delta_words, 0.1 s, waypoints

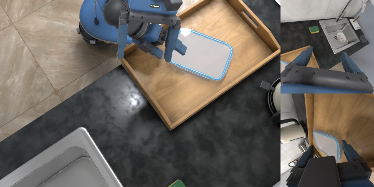R 83 841 387, 71 67 -23, -64 74 21, 94. L 1 576 263, -15 71 -69, -98 -21 0, 94. Camera 919, -2 96 28, 100 2 0

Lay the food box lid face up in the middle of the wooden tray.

R left 11 up 12 away 4 tipright 1 L right 0
